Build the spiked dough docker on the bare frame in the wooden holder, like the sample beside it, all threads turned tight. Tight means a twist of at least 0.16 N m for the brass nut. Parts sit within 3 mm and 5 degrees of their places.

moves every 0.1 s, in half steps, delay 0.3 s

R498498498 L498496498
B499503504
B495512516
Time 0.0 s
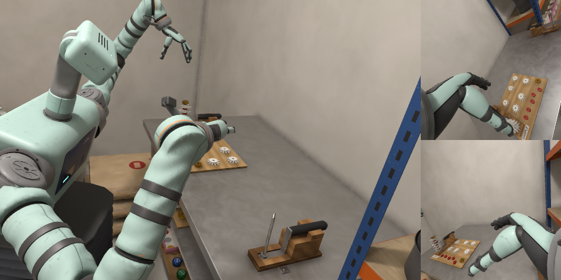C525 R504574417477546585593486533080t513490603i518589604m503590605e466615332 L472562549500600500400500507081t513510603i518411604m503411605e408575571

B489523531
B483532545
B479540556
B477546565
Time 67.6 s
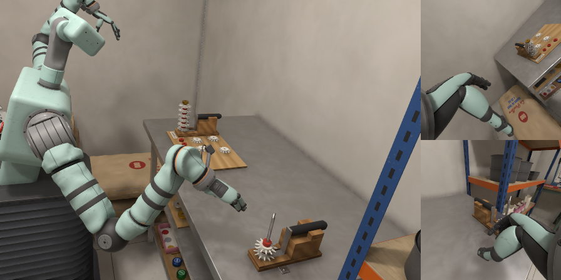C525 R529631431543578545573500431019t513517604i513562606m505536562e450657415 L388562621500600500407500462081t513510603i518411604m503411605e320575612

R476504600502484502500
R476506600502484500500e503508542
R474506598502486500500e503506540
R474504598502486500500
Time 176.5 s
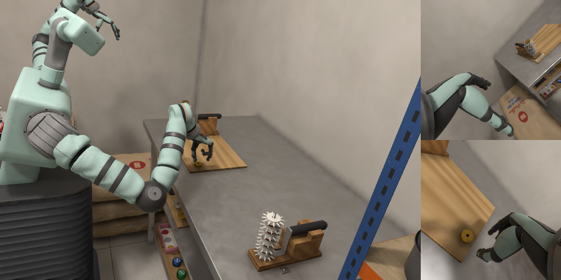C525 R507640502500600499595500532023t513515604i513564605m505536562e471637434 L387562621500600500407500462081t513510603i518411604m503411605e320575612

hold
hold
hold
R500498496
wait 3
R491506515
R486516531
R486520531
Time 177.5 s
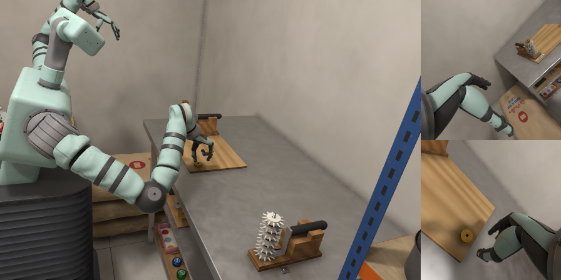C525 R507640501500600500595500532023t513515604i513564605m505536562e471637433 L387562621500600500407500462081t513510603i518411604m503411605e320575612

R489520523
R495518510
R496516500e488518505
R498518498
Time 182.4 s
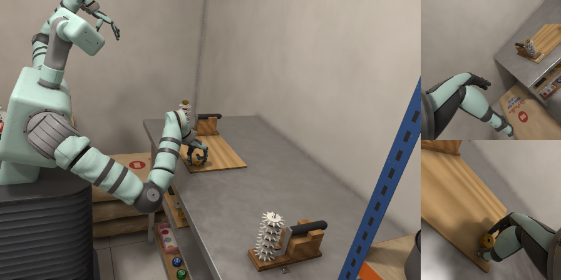C525 R503649511500600500595500532020t512516605i513562605m505536562e467643440 L387562621500600500407500462081t513510603i518411604m503411605e320575612

Rt500504499i500498499
Rt501507498i501493498m500500498
Rt500508498i501492498m500500497
Ri501491498
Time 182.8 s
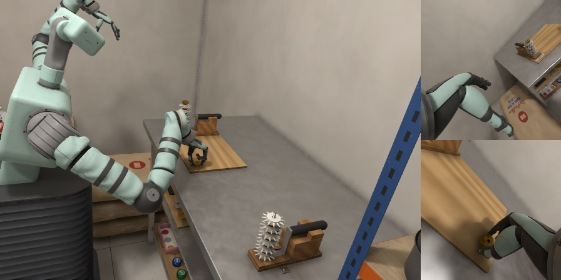C525 R503649511500600500595500532014t513521605i513558605m505536562e467643440 L387562621500600500407500462081t513510603i518411604m503411605e320575612

Rt500506499i500495499m500500497
Rt500502500i500498500m500500497
Ri500499500
Rt500501500i500499500m500500499
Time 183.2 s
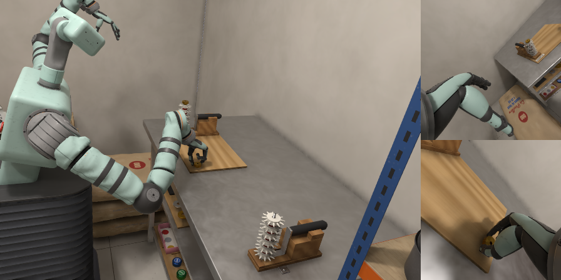C525 R503649511500600500595500532009t513524604i513554604m506536559e467643440 L387562621500600500407500462081t513510603i518411604m503411605e320575612

Rt500500499i500499500m500500502
Rt500499500i500501500m500500502
Rt500498500
Rt500498500i500502500
Rt500496500i500504500
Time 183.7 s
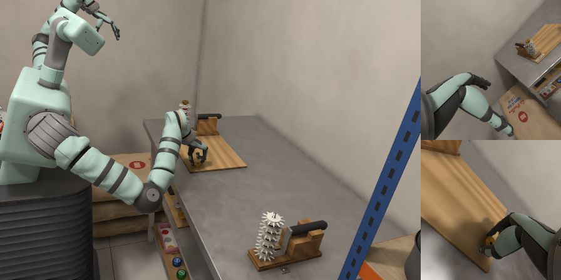C525 R503649511500600500595500532010t513523604i513555605m506536558e467643440 L387562621500600500407500462081t513510603i518411604m503411605e320575612

Rt500494500i500506500m500500502
Ri500506500
Rm500500503
Rt500498500
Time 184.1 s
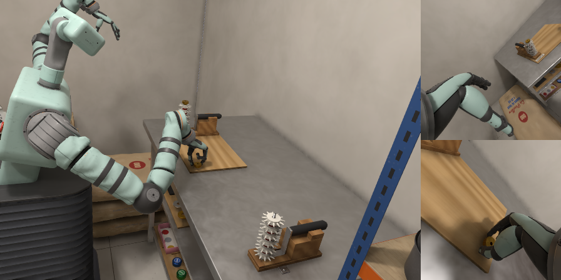C525 R503649511500600500595500532016t512519604i513559605m506536559e467643440 L387562621500600500407500462081t513510603i518411604m503411605e320575612

R500488496
R500476496
R500470494
R501472490
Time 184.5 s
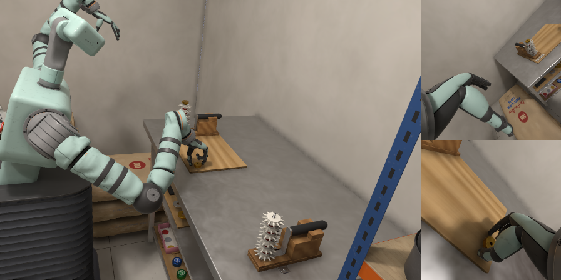C525 R503649510500600499595500532021t512516604i513563605m506536562e467643440 L387562621500600500407500462081t513510603i518411604m503411605e320575612

R501478490
hold
hold
hold
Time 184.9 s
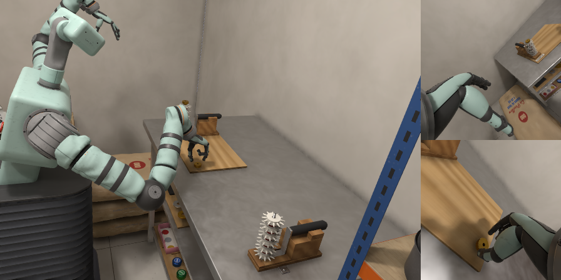C525 R503644509500600500595500533022t512515604i513563605m506536562e469640440 L387562621500600500407500462081t513510603i518411604m503411605e320575612

Rt500499501i500502501m500500501
Rt500494502i501508502m499501510
Rt500485501i502516501m498509527
Rt501479499i504520499m498533539
Rt501480497i504518497m499550532
Ri503511498m500539517
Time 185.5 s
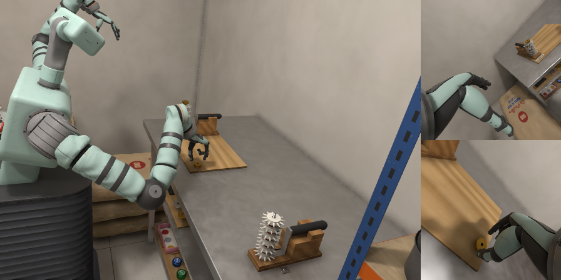C525 R504643509500600500595500532028t512512606i513568607m505536568e469640440 L387562621500600500407500462081t513510603i518411604m503411605e320575612

Rm500526503
hold
Rt500499500m500506499
hold
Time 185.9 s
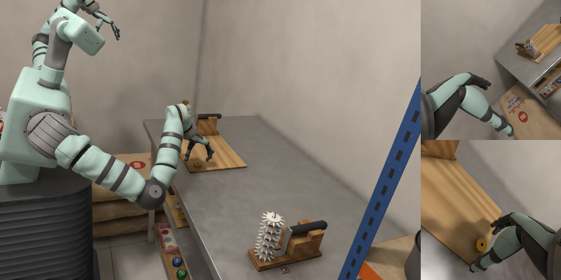C525 R504643509500600500595500532080t513491603i517589604m504581606e469640440 L387562621500600500407500462081t513510603i518411604m503411605e320575612

hold
Rt500503501m500499500
R498498496t500511501i500494501m500493500
R498500496t500516501i500489501m500488500
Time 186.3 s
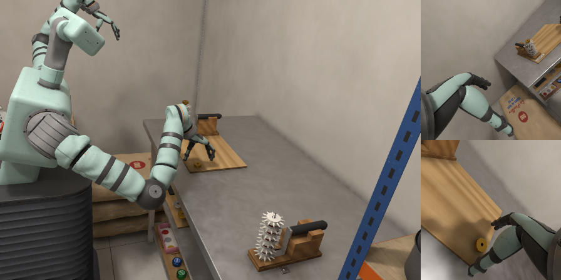C525 R504643509500600500595500532080t513489603i518589604m503589605e469640440 L387562621500600500407500462081t513510603i518411604m503411605e320575612

R500502496i500486500m500488500
R500504496t500511500i500488500m500488500
R498504496t500511500i500488500m500488500
R498504496t500506500i500494500m500488500
R500504496t500506500i500495500m500495500
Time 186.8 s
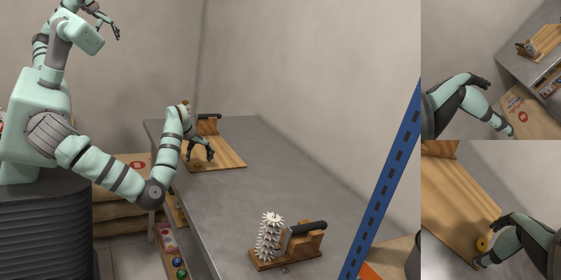C525 R504644509500600499595500532059t513505605i517576605m504577605e469640439 L387562621500600500407500462081t513510603i518411604m503411605e320575612

R500504494t499500500i500499500m500501500
R498504496t500504500i500496500m500500499
R498504498t500501500i500498500m500497500
R498502498t500502500m500498500
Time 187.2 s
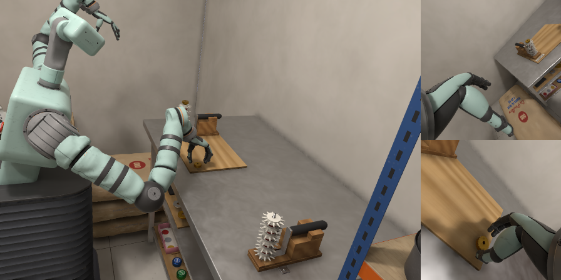C525 R504646509500600500595500532042t513512605i517568605m504566605e469641439 L387562621500600500407500462081t513510603i518411604m503411605e320575612

R498502498t500506499i500496500m500497500
R500502498t500501500i500499500m500500501
R500500496t500499500m500499500
R498500496
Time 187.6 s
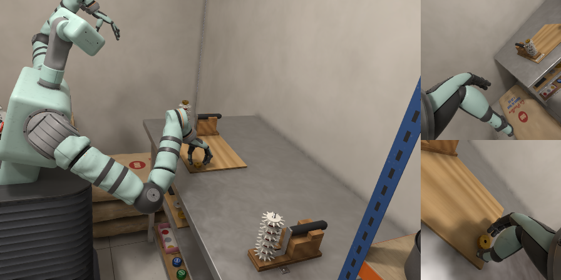C525 R504647508500600500595500532038t513514605i517565605m504565605e468642438 L387562621500600500407500462081t513510603i518411604m503411605e320575612

R498500498
R498502498
hold
R500500498
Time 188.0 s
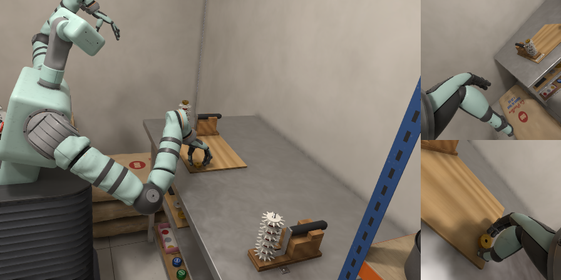C525 R504648508500600500595500532036t513515604i517564605m504564605e468642438 L387562621500600500407500462081t513510603i518411604m503411605e320575612

R500502498
hold
hold
hold
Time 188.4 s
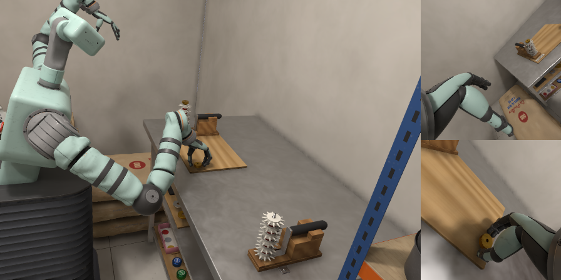C525 R504649508500600500595500532037t513515604i517564605m504564605e467643438 L387562621500600500407500462081t513510603i518411604m503411605e320575612

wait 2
Rt500505500i500495500m500495500
Rt500510500i500489500m500490500
Rt500504500i500498500m500499500
Ri500499500m500499500
Rt500499500i500499500m500496500
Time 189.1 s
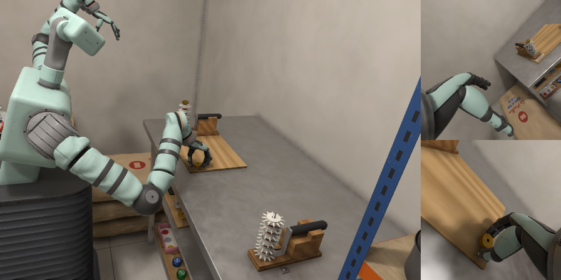C525 R504649508500600500595500532029t513518605i517560605m504560605e467643438 L387562621500600500407500462081t513510603i518411604m503411605e320575612

Rt500504499i500496499m500497499
Rt501508498i500493498m500497499
Rt501509498m500499499
Ri500495499
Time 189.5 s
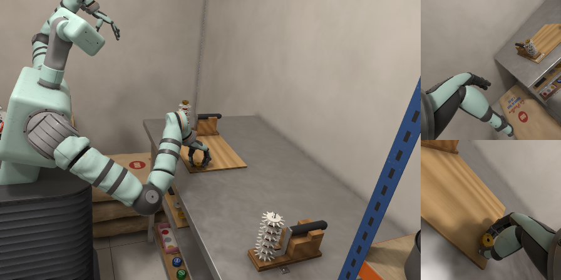C525 R504649508500600500595500532024t513520604i517558605m504556605e467643438 L387562621500600500407500462081t513510603i518411604m503411605e320575612

hold
hold
hold
R498492498i500494499m500498500
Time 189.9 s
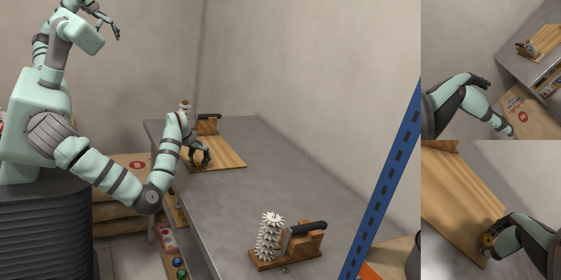C525 R504649508500600500595500532022t513522604i518557605m504556604e467643438 L387562621500600500407500462081t513510603i518411604m503411605e320575612

R498482496
R503462484
R510444467
R518432445502502500500
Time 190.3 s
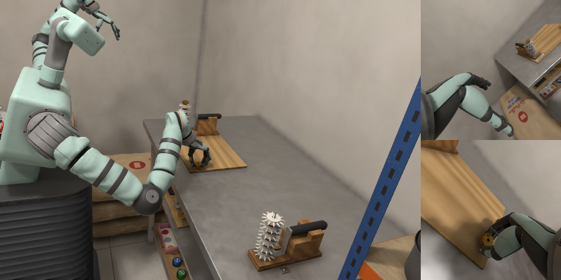C525 R504649508500600499595500532022t513522604i518557605m504556605e467643438 L387562621500600500407500462081t513510603i518411604m503411605e320575612

R527432426500506500500
R534442414500510500500e511466449
R538454405500514500500e502474446
R540462403500516500500e497478446
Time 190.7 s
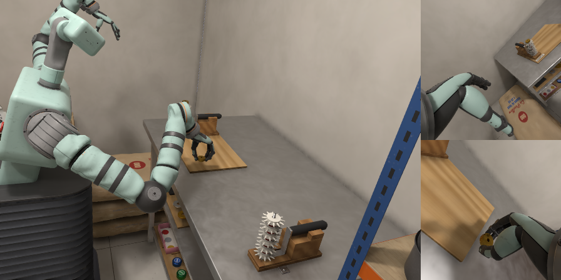C525 R508635497500600500595500531022t513522604i518557605m504556605e471634431 L387562621500600500407500462081t513510603i518411604m503411605e320575612

R540464403500516500500e493478448
R540466403498514500500e491480452
R540464403498514500500e491482460
R540464403500516500500e492484466
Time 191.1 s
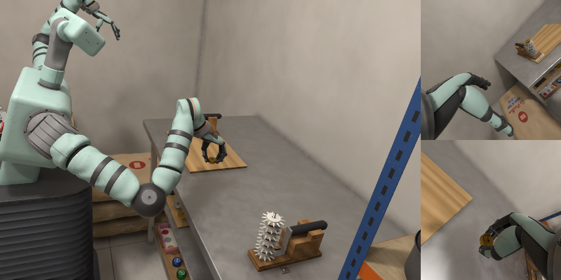C525 R516627479500600501598500521022t513522604i518557605m504556605e471630421 L388562621500600500407500462081t513510603i518411604m503411605e320575612

R540464403500516500500e492484470
R538466403498514500500e494482474
R538464403498514498500e497482480
R540464403498516498500e499482488
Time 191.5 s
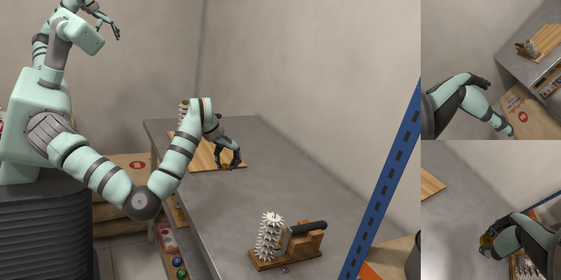C525 R526619455500600501600500509022t513522604i518557605m504556605e469625409 L388562621500600500407500462081t513510603i518411604m503411605e320575612

R540464405498516498500e503478492
R540464405500518498500e506474494
R540468403500518500500e506472498
R540472401498514500500e506468500
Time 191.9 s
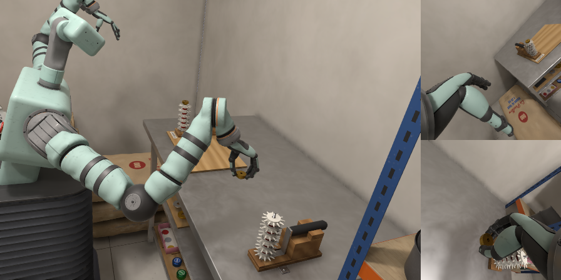C525 R534613436500600500600500499022t513522604i518557605m504556605e468621406 L388562621500600500407500462081t513510603i518411604m503411605e320575612

R538476403498510498500
R534484412498506498500
R531492424498504498500
R524496444
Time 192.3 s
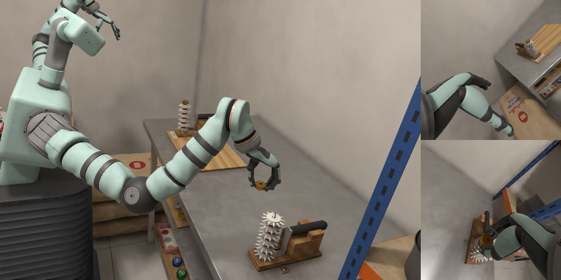C525 R544606412499600501599501487022t513522604i518557605m504556605e469612404 L388562621500600500407500462081t513510603i518411604m503411605e320575612

R514496465498502498500
R505496484
hold
hold
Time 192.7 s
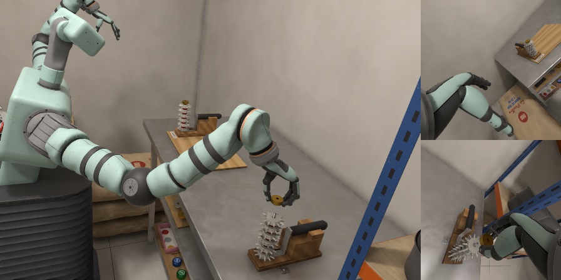C525 R550606400499600501599501485022t513522604i518557605m504556605e470607403 L388562620500600500407500462081t513510603i518411604m503411605e320575612

hold
hold
hold
hold
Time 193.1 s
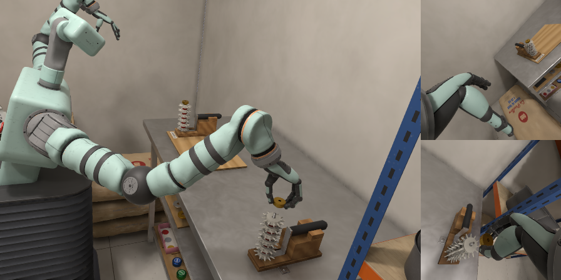C525 R550605399500600500599500485022t513522604i518557605m504556605e470606403 L388562621500600500407500462081t513510603i518411604m503411605e320575612

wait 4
R496496502
Rt501506499m500497499
hold
hold
R498496502
R496498506
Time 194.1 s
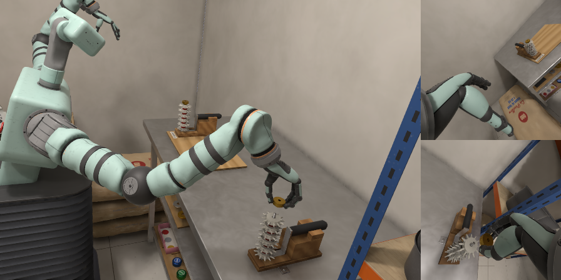C525 R550605399500600500599500485022t513522604i518556605m504556605e470606403 L388562621500600500407500462081t513510603i518411604m503411605e320575612

R497508508
R496518506
R496518504
R496514504
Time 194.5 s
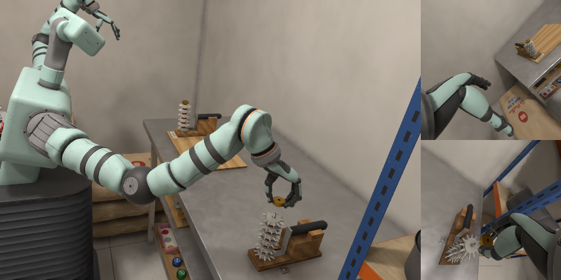C525 R550606400500600500599500485022t513521604i518556605m503555605e469608403 L388562621500600500407500462081t513510603i518411604m503411605e320575612

R498512502
R498512500
R496510498
R498506498
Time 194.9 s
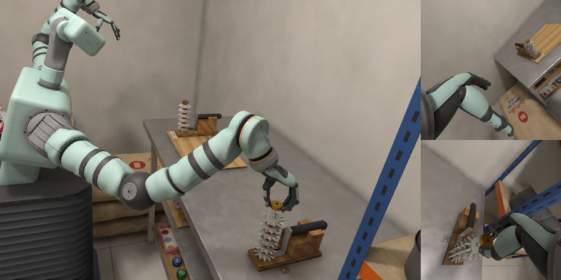C525 R550610401500600500599500485022t513521604i518556605m503555605e469611402 L388562621500600500407500462081t513510603i518411604m503411605e320575612

R498504500
R496506500
R496504500
R498504500
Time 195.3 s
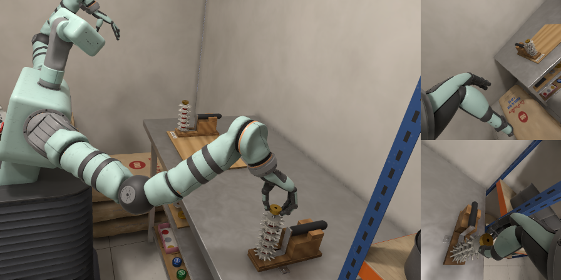C525 R550613401500600500599500485022t513521604i518556605m503555605e468612402 L388562621500600500407500462081t513510603i518411604m503411605e320575612

hold
hold
hold
Rt500505499i499497499m500499499
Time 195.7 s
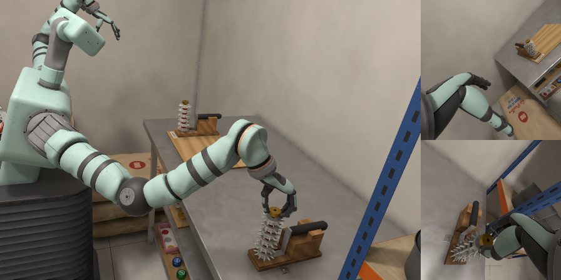C525 R550614401500600500599500485021t513521604i518556605m503555605e468613401 L388562621500600500407500462081t513510603i518411604m503411605e320575612

Rt500502500i500499500m500499500
Rt500499500i500501500m500501500
Rt500499500i500501500m500501500
Rt500498500i500502500m500502500
Rt500498500i500503500m500503500
Rt500494500i500506500m500507500
Ri500506500m500507500
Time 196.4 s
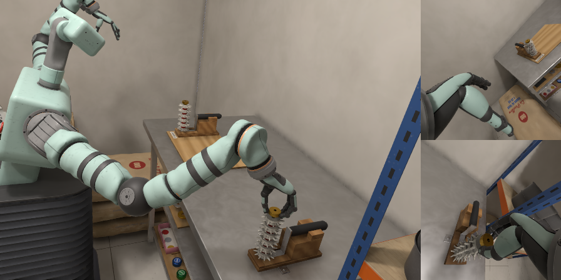C525 R550615401500600500599500485024t513520604i518557605m503556604e468613401 L388562621500600500407500462081t513510603i518411604m503411605e320575612

Rt500496500
Rm500503501
R498494500
R498486500
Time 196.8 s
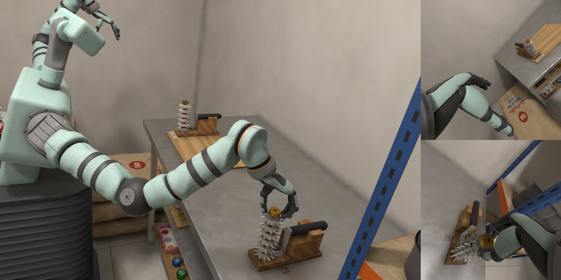C525 R550615401500600500599500485036t513515604i518563605m503563605e468613401 L388562621500600500407500462081t513510603i518411604m503411605e320575612

R496476498
R496472498
R498474500
R498482500
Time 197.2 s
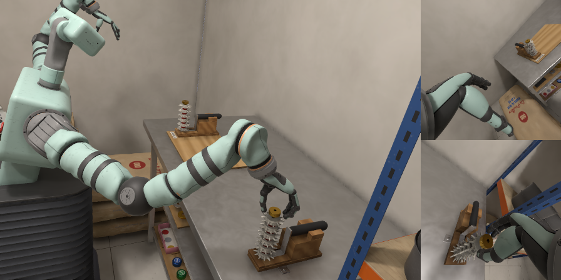C525 R550614401500600500599500485038t512514604i518564605m503565605e468613402 L388562621500600500407500462081t513510603i518411604m503411605e320575612

hold
hold
hold
Ri499502500m500499500
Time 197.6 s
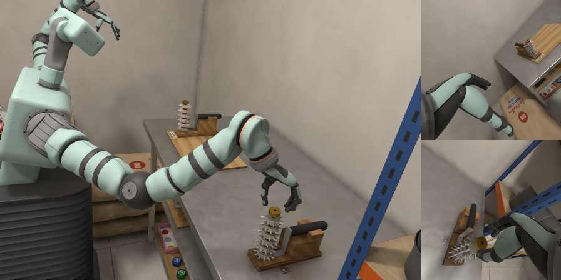C525 R550609401500600500599500485038t512514604i518564605m503565605e469610402 L388562621500600500407500462081t513510603i518411604m503411605e320575612

Rt500494501i499508501m500491496
Rt500486501i497516501m501479483
Rt500479499i496520499m502474466
Rt500481498i496517497m501483467
Rm501492477
Rm501498488
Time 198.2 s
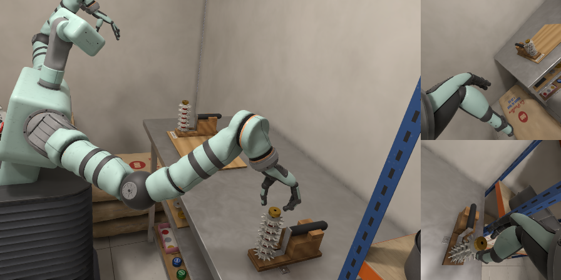C525 R550609401500600500599500485045t512505606i516576607m504549595e469610402 L388562621500600500407500462081t513510603i518411604m503411605e320575612

Rm500499494
Rm500500496
hold
Ri500498501
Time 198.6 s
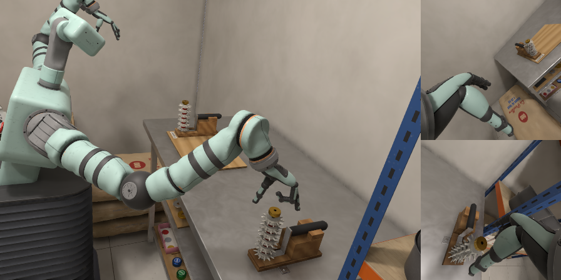C525 R550609401500600500599500485060t512490603i513589604m505536565e469610402 L388562621500600500407500462081t513510603i518411604m503411605e320575612

R498498500t500506501i500488502
R498500500t500511501i500483501
R498502498t500513501i500486501
R496504498t500513500i500490500
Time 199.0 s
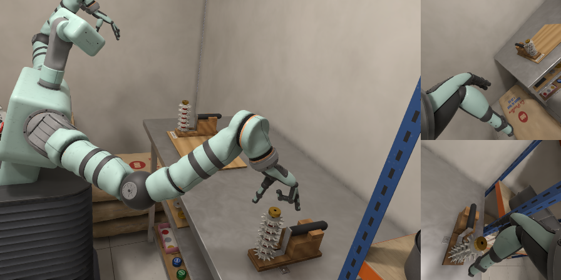C525 R550609401500600500599500485058t512491604i513586605m505537562e469610402 L388562621500600500407500462081t513510603i518411604m503411605e320575612

R496504498t500512500i500489500
R498504500t500513500
R498504500t500506500i500496500
R498504500t500503500i500498500
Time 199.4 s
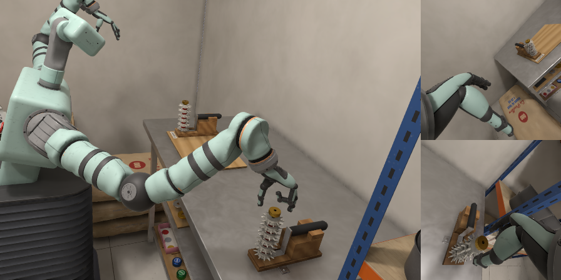C525 R550610401500600500599500485037t512504604i513571606m505537562e469610402 L388562621500600500407500462081t513510603i518411604m503411605e320575612

R498504498t500502500
R498504498t500503500
R496502500i500496500
R496502500t501507499i501491499m500500498
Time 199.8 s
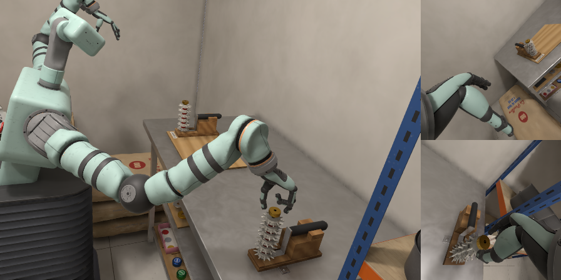C525 R550612401500600500599500485024t512513605i513564605m505537562e468612402 L388562621500600500407500462081t513510603i518411604m503411605e320575612

R498502500t500502500i500498500m500500501
R498502500t500499500i500502500m500500501
Rt499498500i499505500
R498500500t500499500
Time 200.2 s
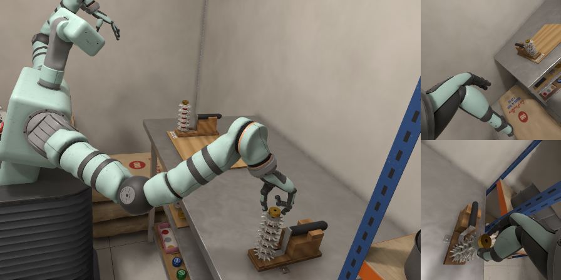C525 R550613401500600500599500485017t513518604i513558605m505537561e468612402 L388562621500600500407500462081t513510603i518411604m503411605e320575612

R498500500i500501500
R498500498
hold
R496498500
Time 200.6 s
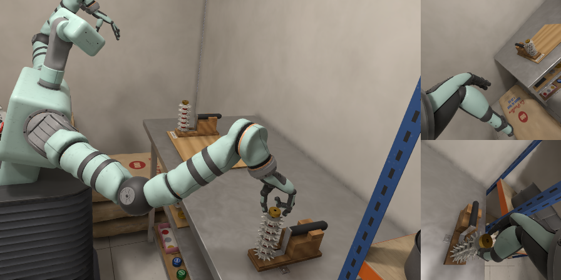C525 R550614401500600500599500485021t513516604i513563605m505537563e468613401 L388562621500600500407500462081t513510603i518411604m503411605e320575612

hold
hold
hold
hold
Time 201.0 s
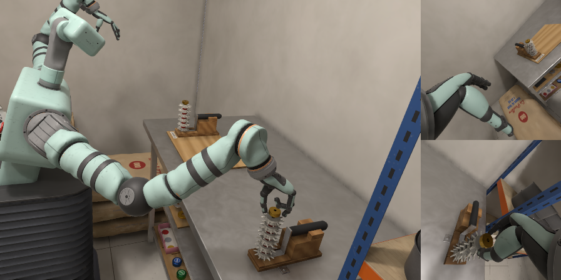C525 R550614401500600500599500485021t513516604i513563605m505537563e468613401 L388562621500600500407500462081t513510603i518411604m503411605e320575612

hold
Rt500503500i500497500
Rt500505500i500495500
hold
Rt500504500i500495500
Rt500499500i500495500
Rt500503499i500497499m500500499
Rt501507498i501493498m500500498
Rt501510498i501492498m500500497
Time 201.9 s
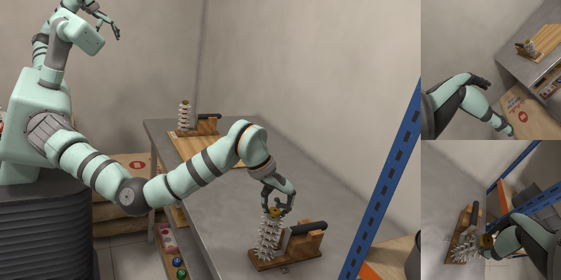C525 R550614401500600500599500485014t513520604i513558605m505537562e468613401 L388562621500600500407500462081t513510603i518411604m503411605e320575612

Ri501492498
Ri501491498m500500497
hold
Rm500500497
hold
hold
Rm500500498
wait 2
